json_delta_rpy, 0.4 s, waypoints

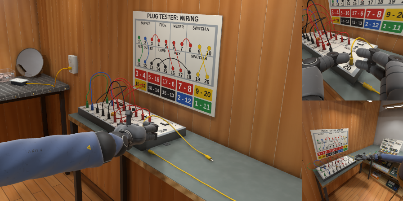R 761 -170 93, 70 69 -17, 70 -72 -2, 13, tips 0 -18 159, 15 17 160, -15 17 160. Base. Camera 244 -1148 546, 47 83 -30, 87 -49 1

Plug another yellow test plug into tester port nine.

{"arm": {"position": {"x": 4.0, "y": -49.1, "z": 39.5}, "rotation": {"roll": -2.1, "pitch": 1.0, "yaw": 10.8}, "thumb": {"thumb_x": 0.0, "thumb_y": 0.1, "thumb_z": 0.1}, "index": {"index_x": 0.0, "index_y": 0.7, "index_z": -0.4}, "middle": {"middle_x": 0.0, "middle_y": 0.5, "middle_z": 0.0}}, "base": {"forward": 0.2, "left": 0.0, "turn_left": 0.1}}
